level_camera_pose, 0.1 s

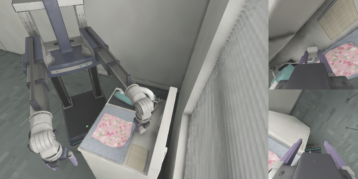R -302 720 235, 0 100 0, -98 0 -21, 80. L 47 717 422, -1 99 15, -83 7 -55, 35. Camera 1546, 1 70 71, 100 -1 0
R424680309500600500402500479080 L512679356499599515417507445035

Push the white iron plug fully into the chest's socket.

L512680357512599504422511438000
